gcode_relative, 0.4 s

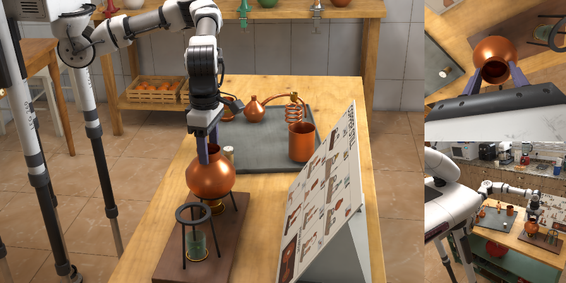R 715 -234 1004, 0 0 -100, -1 -100 0, 57. Base. Camera 1115 -1192 1592, -33 81 -48, 94 34 -6

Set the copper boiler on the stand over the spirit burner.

G91 G1 X0.0 Y-0.1 Z2.2 A0.0 B0.0 C0.0 S74.8
